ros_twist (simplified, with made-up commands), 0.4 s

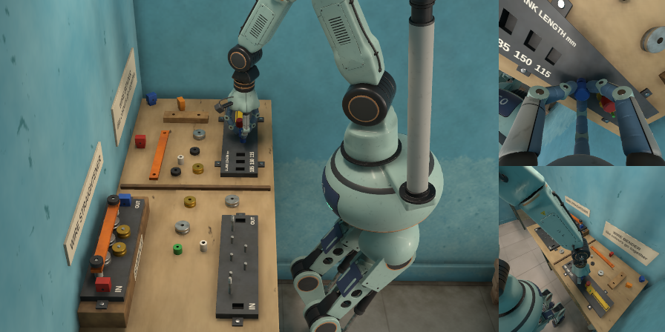R 273 -193 54, 2 -3 -100, 0 -100 3, 18, tips 0 -17 146, 14 8 146, -15 9 145. Base. Camera 557 1421 1132, -15 -79 -59, -98 18 1

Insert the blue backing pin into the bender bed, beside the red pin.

twist: {linear: {x: 0.000, y: 0.000, z: -0.002}, angular: {x: 0.00, y: 0.00, z: 0.00}}
gripper: {position: 0.021}
thumb: {thumb_x: 0.000, thumb_y: -0.042, thumb_z: 0.018}
index: {index_x: 0.053, index_y: 0.031, index_z: 0.028}
middle: {middle_x: -0.050, middle_y: 0.029, middle_z: 0.027}
cmd_vel: {linear: {x: 0.000, y: 0.000}, angular: {z: 0.000}}
